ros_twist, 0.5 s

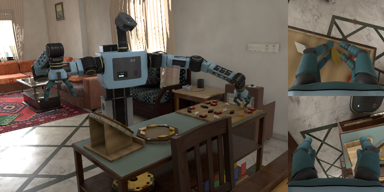R 337 -463 1061, 0 0 -100, 0 100 0, 112, tips 19 -66 131, 19 66 131, -19 66 131, -19 -66 131. L 443 690 870, -26 55 -79, 90 44 1, 12, tips 19 16 130, 19 -13 129, -19 -19 131, -19 20 131. Base. Camera 1610 -652 1342, -87 44 -24, 46 89 -4

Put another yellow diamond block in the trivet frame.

right_twist: {linear: {x: 0.000, y: 0.000, z: 0.000}, angular: {x: 0.00, y: 0.00, z: 0.00}}
right_gripper: {position: 0.112}
right_thumb: {thumb_x: 0.000, thumb_y: 0.000, thumb_z: 0.000}
right_index: {index_x: 0.000, index_y: 0.000, index_z: 0.000}
right_middle: {middle_x: 0.000, middle_y: 0.000, middle_z: 0.000}
right_ring: {ring_x: 0.000, ring_y: 0.000, ring_z: 0.000}
left_twist: {linear: {x: 0.000, y: 0.000, z: 0.012}, angular: {x: 0.00, y: 0.00, z: 0.00}}
left_gripper: {position: 0.020}
left_thumb: {thumb_x: 0.000, thumb_y: 0.000, thumb_z: 0.000}
left_index: {index_x: 0.000, index_y: 0.000, index_z: 0.000}
left_middle: {middle_x: 0.000, middle_y: 0.000, middle_z: 0.000}
left_ring: {ring_x: 0.000, ring_y: 0.000, ring_z: 0.000}
cmd_vel: {linear: {x: 0.000, y: 0.000}, angular: {z: 0.000}}
